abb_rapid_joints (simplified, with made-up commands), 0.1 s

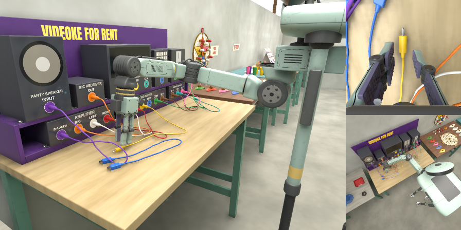R joints 1 98 -83 87 97 -89 5, 640 424 45, 2 16 -99, 99 -13 0, 30. Torso joints 561. Base. Camera 102 976 369, 49 -82 -31, -86 -52 1
MoveAbsJ [0.6,98.1,-82.6,86.8,96.8,-88.6,4.6], v10, fine, tool0;
g_MoveTo 29.8;
Set_torso [560.6];
Set_base [0.0,0.0,0.0];

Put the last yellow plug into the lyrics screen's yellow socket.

MoveAbsJ [1.2,96.7,-84.1,88.3,95.5,-86.9,5.5], v150, fine, tool0;
Set_torso [561.7];
